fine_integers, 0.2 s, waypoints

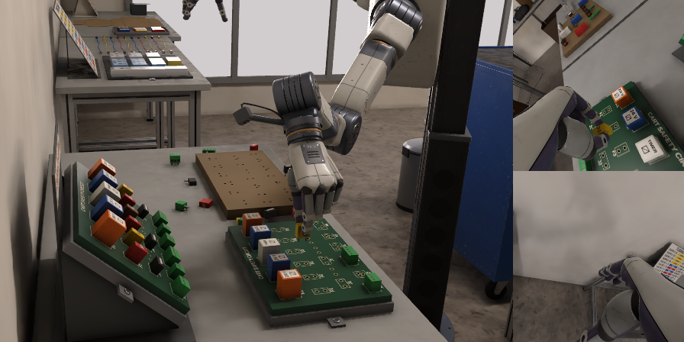R 614 -64 327, 0 0 -100, 100 0 0, 96, tips 15 -12 123, 21 106 124, 4 106 125, -13 107 122, -28 104 102. L 216 855 108, 0 -1 -100, 45 -89 1, 1, tips 15 -36 124, 16 -59 125, 7 -45 62, -10 -42 56, -22 -42 51. Base. Camera 149 1815 554, 14 -93 -35, -99 -17 4
61352,-6379,32725,-22218,-22205,-13,9600,1494,-1202,12307,2111,10563,12424,395,10632,12533,-1255,10667,12163,-2814,10435,10223,21629,85475,10847,30490,7206,26,102,1518,-3608,12399,1580,-5891,12482,661,-4529,6247,-1045,-4243,5581,-2213,-4223,5068,0,0,0

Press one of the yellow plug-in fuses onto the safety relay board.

61372,-6392,32713,-22221,-22203,11,9600,1492,-1200,12307,2112,10562,12425,393,10631,12533,-1256,10666,12164,-2815,10434,10224,19852,87329,8248,30615,6906,6,0,1608,-4806,11998,1758,-4742,12077,654,-4477,6320,-1067,-4265,5569,-2171,-4223,5052,14,-15,2
